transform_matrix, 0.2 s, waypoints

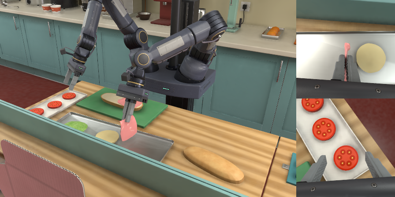R 500 -318 72, 42 -24 -87, -48 -87 0, 77. L 669 141 106, 52 2 -85, -1 -100 -3, 4. Base. Camera 1385 649 642, -77 -45 -46, -50 86 1
right matrix: 0.765 -0.485 0.424 0.500 -0.422 -0.875 -0.237 -0.318 0.486 0.002 -0.874 0.072; gripper: 0.077
left matrix: 0.855 -0.015 0.519 0.669 -0.027 -0.999 0.017 0.141 0.518 -0.029 -0.855 0.106; gripper: 0.004
base: 0.000 0.000 0.000

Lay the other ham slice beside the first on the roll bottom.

right matrix: 0.765 -0.484 0.424 0.500 -0.422 -0.875 -0.238 -0.318 0.486 0.003 -0.874 0.072
left matrix: 0.855 -0.014 0.519 0.669 -0.027 -0.999 0.017 0.142 0.518 -0.029 -0.855 0.106; gripper: 0.006
